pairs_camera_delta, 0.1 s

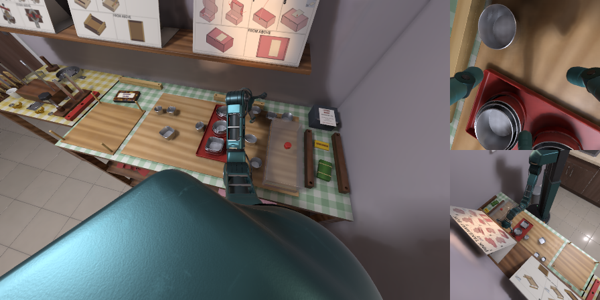R 95 -191 772, 13 22 97, -35 92 -17, 103, tips 0 -60 153, 52 30 152, -52 30 153. Base. Head 49 59. Camera 651, 0 -52 -85

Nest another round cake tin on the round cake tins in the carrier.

position x=+35 y=-30 z=+23 rotation rx=+0.5 ry=+0.8 rz=+1.3 grip=-1 thumb thumb_x=+0 thumb_y=+0 thumb_z=+0 index index_x=+0 index_y=+0 index_z=+0 middle middle_x=+0 middle_y=+0 middle_z=+0 | base forward=+0 left=+0 turn_left=+0.0 | head pan=-0.1 tilt=+0.0
